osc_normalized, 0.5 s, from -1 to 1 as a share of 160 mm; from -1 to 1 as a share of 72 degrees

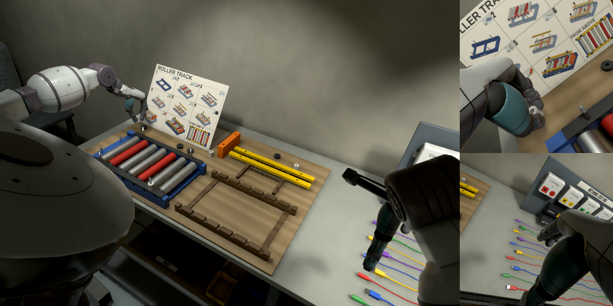R 635 -256 320, 0 0 -100, 100 0 0, 119, tips 21 -14 152, 30 130 154, 6 130 155. L 672 806 121, 0 0 -100, -100 -10 0, 8, tips 21 -45 153, 30 -73 154, 6 -73 154. Base. Camera 128 -288 795, 59 55 -59, 72 -70 6

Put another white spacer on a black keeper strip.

[0.000, 0.000, 0.000, 0.000, 0.000, 0.000, -1.00, 0.000, 0.000, 0.000, 0.000, 0.000, 0.000, 0.000, 0.000, 0.000, -0.127, -0.410, 0.173, 0.000, -0.002, -0.245, 1.00, 0.000, 0.000, 0.000, 0.000, 0.000, 0.000, 0.000, 0.000, 0.000, 0.000, 0.000, 0.000]
